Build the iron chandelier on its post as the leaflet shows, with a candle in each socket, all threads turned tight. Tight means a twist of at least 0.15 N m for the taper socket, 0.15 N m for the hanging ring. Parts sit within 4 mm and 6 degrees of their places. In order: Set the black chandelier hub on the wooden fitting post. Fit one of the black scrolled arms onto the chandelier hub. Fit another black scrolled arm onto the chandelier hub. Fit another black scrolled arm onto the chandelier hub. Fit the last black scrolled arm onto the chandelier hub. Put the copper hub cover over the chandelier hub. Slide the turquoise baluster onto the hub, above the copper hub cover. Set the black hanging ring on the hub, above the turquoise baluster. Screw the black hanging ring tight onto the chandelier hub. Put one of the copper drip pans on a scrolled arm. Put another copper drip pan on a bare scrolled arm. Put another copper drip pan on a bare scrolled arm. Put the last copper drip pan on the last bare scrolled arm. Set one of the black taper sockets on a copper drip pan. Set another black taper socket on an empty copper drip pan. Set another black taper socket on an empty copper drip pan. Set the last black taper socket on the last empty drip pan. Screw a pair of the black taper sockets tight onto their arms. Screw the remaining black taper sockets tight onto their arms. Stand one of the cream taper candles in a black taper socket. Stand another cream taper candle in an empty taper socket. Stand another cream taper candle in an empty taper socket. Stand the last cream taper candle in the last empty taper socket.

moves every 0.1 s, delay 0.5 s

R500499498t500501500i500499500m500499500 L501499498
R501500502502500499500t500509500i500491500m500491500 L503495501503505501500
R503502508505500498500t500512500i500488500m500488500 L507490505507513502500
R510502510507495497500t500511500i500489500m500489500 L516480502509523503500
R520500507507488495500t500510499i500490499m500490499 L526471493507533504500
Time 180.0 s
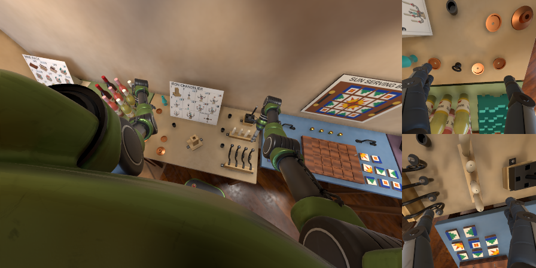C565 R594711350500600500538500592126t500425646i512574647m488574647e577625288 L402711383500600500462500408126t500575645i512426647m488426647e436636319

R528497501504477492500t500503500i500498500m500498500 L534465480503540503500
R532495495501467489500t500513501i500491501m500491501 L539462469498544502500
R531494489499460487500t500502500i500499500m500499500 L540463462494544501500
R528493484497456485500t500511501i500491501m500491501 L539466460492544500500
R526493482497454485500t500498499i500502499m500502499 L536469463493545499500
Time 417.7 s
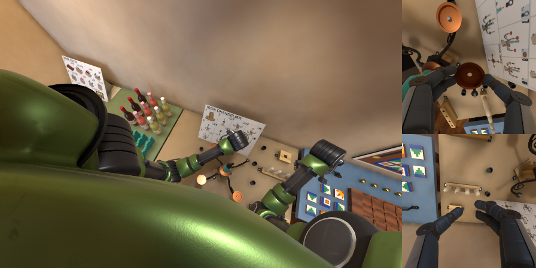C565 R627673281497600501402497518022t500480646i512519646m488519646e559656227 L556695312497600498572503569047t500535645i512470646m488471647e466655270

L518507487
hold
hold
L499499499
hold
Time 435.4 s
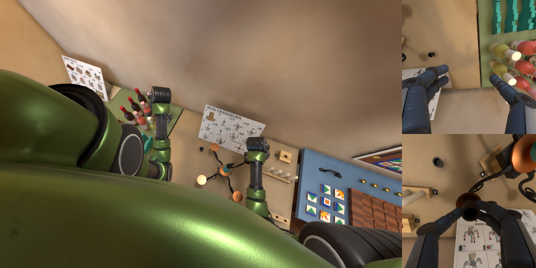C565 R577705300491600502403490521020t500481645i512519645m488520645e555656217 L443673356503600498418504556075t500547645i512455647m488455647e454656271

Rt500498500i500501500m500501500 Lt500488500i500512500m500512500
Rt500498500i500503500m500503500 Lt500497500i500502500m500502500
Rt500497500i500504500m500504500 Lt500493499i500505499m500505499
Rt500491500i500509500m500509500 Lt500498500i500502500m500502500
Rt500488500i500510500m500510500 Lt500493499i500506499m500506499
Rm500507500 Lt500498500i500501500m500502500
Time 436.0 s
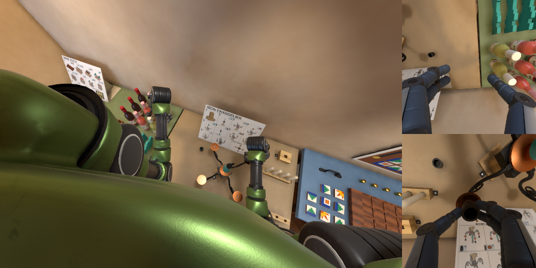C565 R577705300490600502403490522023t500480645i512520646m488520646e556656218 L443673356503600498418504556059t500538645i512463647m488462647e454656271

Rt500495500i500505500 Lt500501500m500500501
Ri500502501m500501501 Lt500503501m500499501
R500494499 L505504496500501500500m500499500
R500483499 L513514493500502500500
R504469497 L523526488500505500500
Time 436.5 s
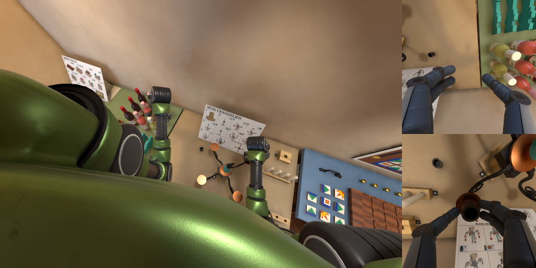C565 R577706300490600502403490522042t500470645i512529646m488530646e555656218 L443673356503600498418504556045t500531645i512469646m488469646e454656271

R512459494 L532537484500509500500
R525457489500499499500 L538544481500513499500
R541461483500499498500 L541548479500516499500
R553469478500498497500 L543550478500518499500
R561475475 L543550478500520499500
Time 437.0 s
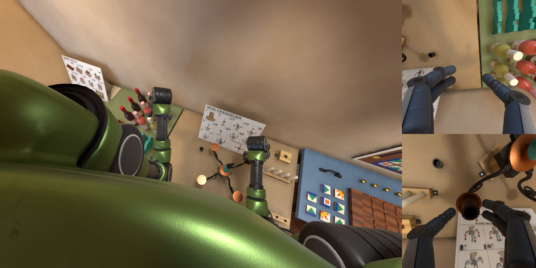C565 R577703300490600502403490522048t500467645i512532647m488532647e556656218 L446675355503600498418504558048t500533646i512468646m488468646e454656267

R564478473499499497500 L543550479499521498500
R565479473499499497500 L543550479499523498500
R564478474499499497500 L543550479499523498500
R562475475499499497500 L543551478499524499500
R556475477499499497500 L543550479499523499500
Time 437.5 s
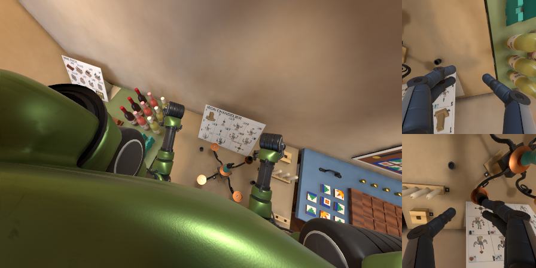C565 R591687295492600502402492520048t500467645i512532647m488532647e555656219 L462694348502600497431504573048t500533646i512468646m488468646e451655255

R548478480500499497500 L543550479499522499500
R534483485 L542549479500520498500
R519490491 L541548480500518498500
L537543482500515498500
R502498498 L531536485499511499500
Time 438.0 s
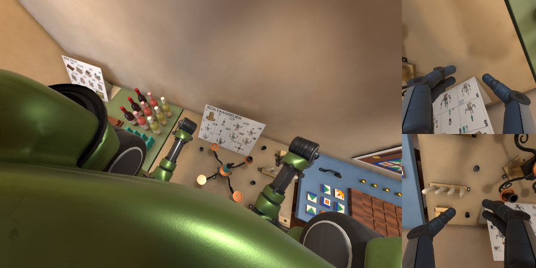C565 R617678285494600501402494519048t500467645i512532647m488532647e557656224 L479715340502600494458506591048t500533646i512468646m488468646e446654251

L522525489
L512514494500503499500
hold
hold
hold
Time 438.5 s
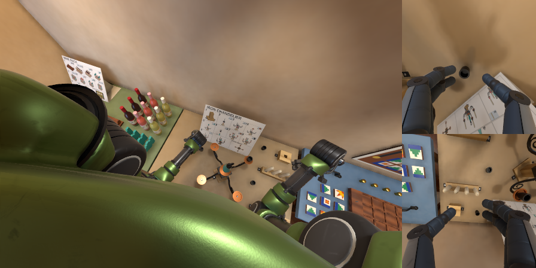C565 R628673281496600501402496518048t500467645i512532647m488532647e560656227 L496735332501600493483507598048t500533646i512468646m488468646e445655256

hold
hold
hold
R499499500
hold
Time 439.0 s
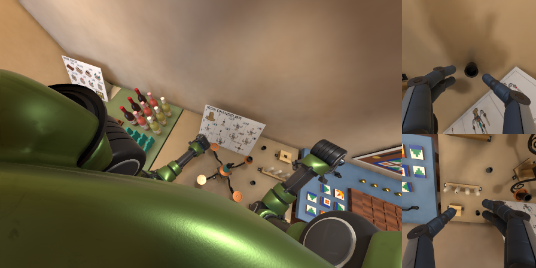C565 R628673281496600501402496518048t500467645i512532647m488532647e560656227 L500740330501600493487508599048t500533646i512468646m488468646e446655257

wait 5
L501507502
L502514504
L502519504
L501521502
L500519500500500500500
L499517499
L499511499
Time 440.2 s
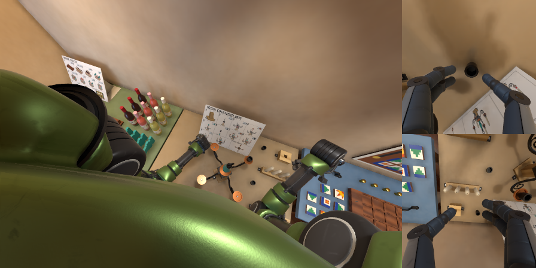C565 R628673281496600501402496518048t500467645i512532647m488532647e560656227 L501741331501600493487508599048t500533646i512468646m488468646e447655258

hold
hold
hold
hold
Lt500495500i500504500m500505500
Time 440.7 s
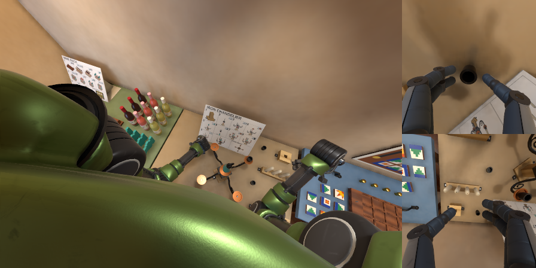C565 R628673281496600501402496518048t500467645i512532647m488532647e560656227 L501749331501600492487508599048t500533646i512468646m488468646e450656261

hold
Lt500495500i500504500
Lt500495499i500504500m500505500
Lt500494499i500504500m500505500
Lt500495500i500504500
Lt500496500i500504500m500505500
Lt500496500i500504500m500504500
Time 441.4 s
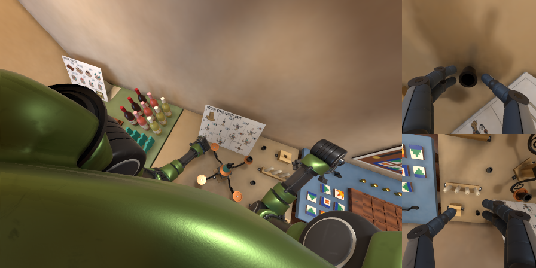C565 R628673281496600501402496518048t500467645i512532647m488532647e560656227 L501750331501600492487508599041t500530646i512471646m488472646e450656261

Lt500496500i500504500m500504500
Lt500496500i500504500m500505500
Lt500501500i500504500m500500501
Li500504500
Lt500499499i500499500m500501499
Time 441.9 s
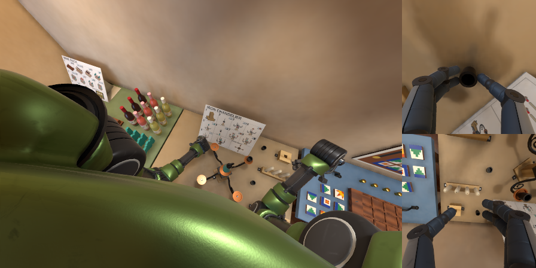C565 R628673281496600501402496518048t500467645i512532647m488532647e560656227 L501750331501600492487508599029t500523645i512476646m488478646e450656261

Lt500490497i500504498m500508497
Lt500485495i500509497m500512496
Lt500488496i500509497m500510497
Lt500487496i500511497m500512497
Lt500485495i500512496m500513496
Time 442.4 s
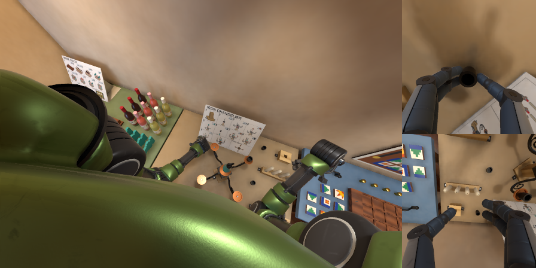C565 R628673281496600501402496518048t500467645i512532647m488532647e560656227 L501750331501600492487508599025t500522645i512481646m488479647e450656261

L500492500t500485494
L500481500i500513496m500514495
L499465499500499500500t500484494
L499450499500498500500
L499439498500497500500t500482493i500515495m500516494
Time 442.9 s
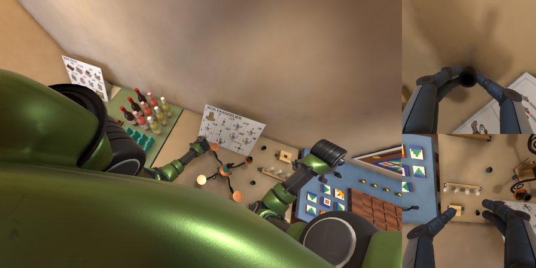C565 R628673281496600501402496518048t500467645i512532647m488532647e560656227 L501750331501600492487508599021t500519645i512481646m488481646e450656261

L501433497500496500500t500480491i500517493m500518493
L503430495499495500500t500479491
L507430494499494500500
L515432492499494500500
L525436490500494500500
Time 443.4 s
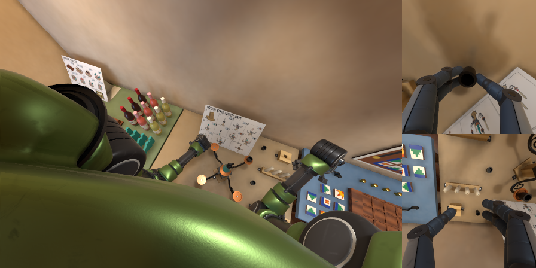C565 R628673281496600501402496518048t500467645i512532647m488532647e560656227 L501738332501600493486508599020t500519644i512481646m488481647e446655257

L537446488500493500500
L548461485499493501500
L551477485499494501500
L547489486
L535496490500498500500
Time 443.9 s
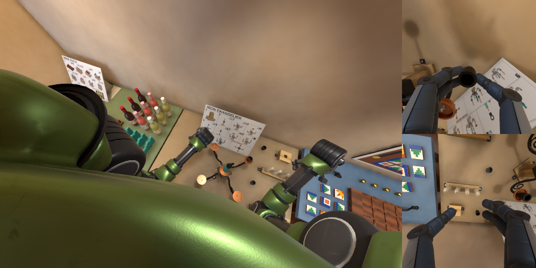C565 R628673281496600501402496518048t500467645i512532647m488532647e560656227 L504710330502600493478508597020t500518644i512482646m488481646e445655257

hold
L508499497
hold
hold
hold
